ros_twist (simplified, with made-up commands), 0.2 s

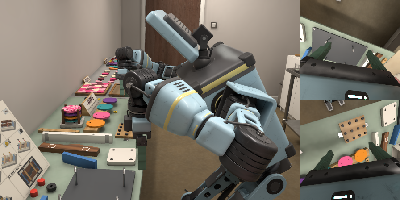R 437 -305 165, 1 38 -92, 21 90 37, 110. L 401 383 202, 0 0 -100, 0 100 0, 110. Base. Camera 448 1102 604, -10 -94 -32, -100 10 2

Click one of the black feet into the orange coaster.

right_twist: {linear: {x: 0.030, y: 0.096, z: -0.014}, angular: {x: -0.14, y: -0.02, z: 0.24}}
right_gripper: {position: 0.110}
left_twist: {linear: {x: 0.000, y: 0.000, z: 0.000}, angular: {x: 0.00, y: 0.00, z: 0.00}}
left_gripper: {position: 0.110}
cmd_vel: {linear: {x: 0.000, y: 0.000}, angular: {z: 0.00}}
